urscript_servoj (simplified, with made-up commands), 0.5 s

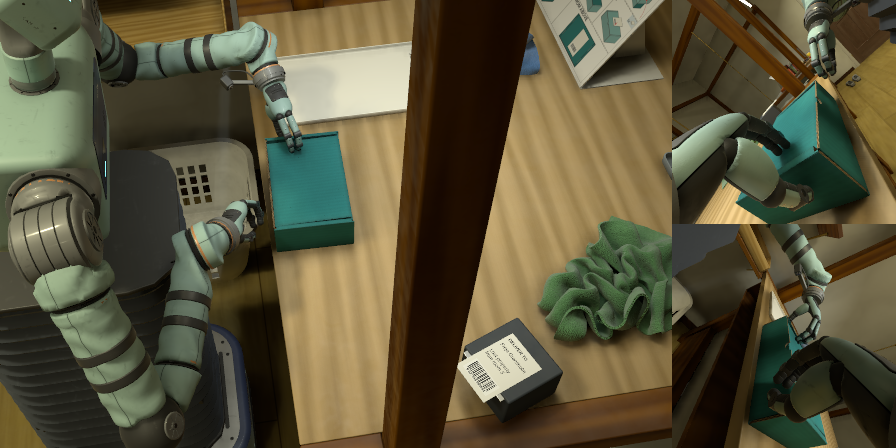R joints 17 39 -58 135 22 -58 20, 300 -13 862, 42 18 -89, 29 90 31, 10, tips 14 31 101, 17 51 103, 3 57 104. L joints 6 33 -2 109 111 -84 -37, 389 190 866, 13 -41 -90, -27 86 -43, 49, tips 13 -9 104, 17 -69 105, 3 -71 105. Torso joints 274. Base. Camera 309 -953 2082, 9 60 -79, 99 -17 -1
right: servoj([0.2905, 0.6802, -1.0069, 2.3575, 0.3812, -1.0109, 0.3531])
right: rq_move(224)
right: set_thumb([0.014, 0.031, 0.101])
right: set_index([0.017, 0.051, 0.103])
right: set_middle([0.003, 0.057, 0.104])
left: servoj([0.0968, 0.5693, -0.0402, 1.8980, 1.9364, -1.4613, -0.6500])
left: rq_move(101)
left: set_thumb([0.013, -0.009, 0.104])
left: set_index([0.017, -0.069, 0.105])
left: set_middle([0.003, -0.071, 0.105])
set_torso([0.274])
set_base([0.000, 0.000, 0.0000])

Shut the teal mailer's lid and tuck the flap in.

right: servoj([0.4709, 0.7924, -1.0043, 2.1262, 0.5455, -0.6390, 0.2760])
right: rq_move(171)
right: set_thumb([0.013, 0.020, 0.105])
right: set_index([0.018, 0.059, 0.105])
right: set_middle([0.003, 0.059, 0.106])
left: servoj([-0.0010, 0.5070, -0.0145, 2.0173, 1.7181, -1.3338, -0.5410])
left: rq_move(109)
left: set_thumb([0.013, -0.008, 0.104])
left: set_middle([0.003, -0.067, 0.105])
set_base([0.000, 0.000, -0.0002])
